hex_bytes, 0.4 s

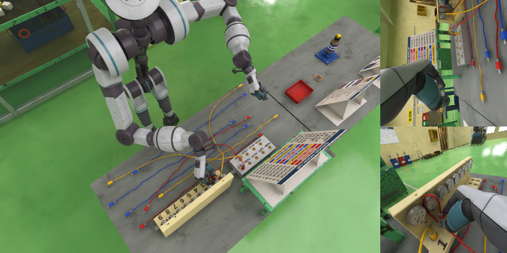R 113 1486 476, 55 79 -28, -51 5 -86, 1, tips 21 44 154, 24 73 155, 9 56 79. L 439 1355 958, 79 60 -13, 12 7 99, 14, tips 21 -34 153, 23 -82 154, 9 -54 93. Base. Camera 1580, 0 88 48, 100 0 0

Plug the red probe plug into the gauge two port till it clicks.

7C680A8598057FF814FFF8067FD7FA80080B809800800800800800800800800800E1D800800800800800800800800800800800800
